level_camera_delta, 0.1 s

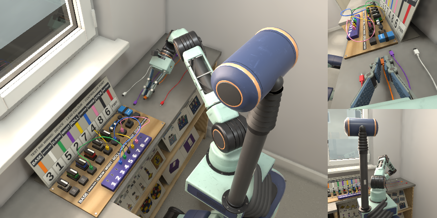R -73 1144 1134, -44 55 -71, -85 0 53, 11. Base. Camera 1187, 0 74 67, 100 0 0

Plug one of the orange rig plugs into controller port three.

R509464477511499490489 B500500500
